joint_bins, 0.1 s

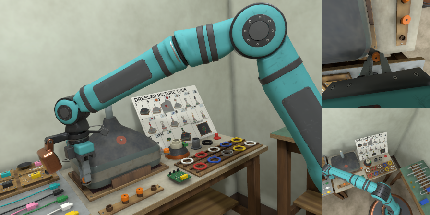R joints -50 21 90 0 68 -54, 568 602 84, 0 0 -100, -97 -23 0, 22. Camera -206 680 433, 88 -43 -20, -45 -89 -10

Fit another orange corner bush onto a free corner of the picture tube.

128 128 128 128 128 128 28
